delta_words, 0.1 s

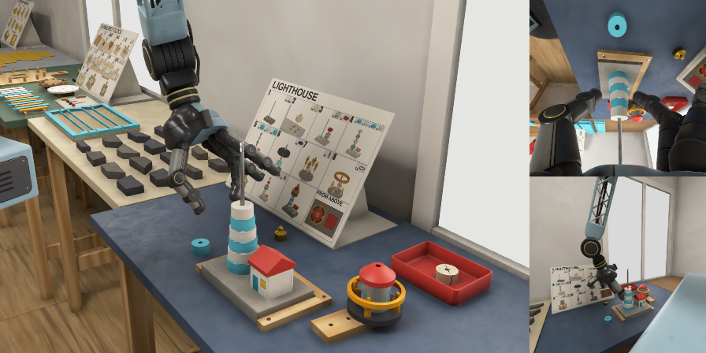R -91 431 991, 32 88 -36, 79 -4 61, 54, tips 0 -40 176, 30 124 157, 0 37 178, -30 125 157. Camera 576, 0 37 93, 100 0 0

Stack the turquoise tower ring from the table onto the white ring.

R left 21 down 42 away 26 tipaway 0 open 1t500500500i500499501m500500500r500500500
